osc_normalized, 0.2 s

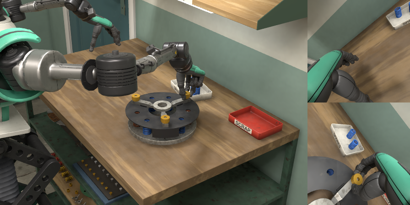R 574 -259 93, -1 -2 -100, 92 40 -2, 18, tips 14 29 124, 24 63 126, 5 61 125, -10 41 57, -21 41 51. L 486 153 149, 0 0 -100, -100 0 0, 96, tips 15 12 123, 21 -106 124, 4 -106 125, -13 -107 122, -28 -104 102. Base. Camera -245 -1310 796, 48 73 -48, 84 -55 0

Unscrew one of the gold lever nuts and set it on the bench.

[-0.001, 0.003, 0.002, 0.010, 0.002, 0.471, 0.93, 0.000, 0.000, 0.000, 0.000, 0.000, 0.000, 0.000, 0.000, 0.000, -0.003, 0.003, -0.006, 0.000, 0.000, 0.000, 0.000, 0.000, 0.000, 0.000, 0.000, 0.000, -1.00, 0.000, 0.000, 0.000, 0.000, 0.000, 0.000, 0.000, 0.000, 0.000, 0.000, 0.000, 0.000, 0.000, 0.000, 0.000, 0.000, 0.000, 0.000]
